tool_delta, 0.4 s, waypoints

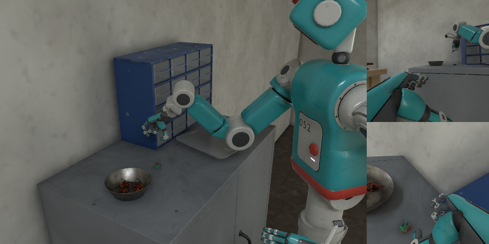R -90 389 824, -10 98 -16, -85 0 53, 27, tips 10 6 72, 10 56 72, 4 29 49, -7 27 43, -14 26 39. L 211 515 566, -38 43 82, 88 44 18, 63, tips 10 8 81, 14 -69 82, 3 -70 83, -8 -70 80, -19 -69 68. Camera 489, -1 38 93, 100 2 0

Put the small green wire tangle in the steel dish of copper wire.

R479499561496498521498t500501500i500498500m501500500r500500500l500500500 L500500500500500500500
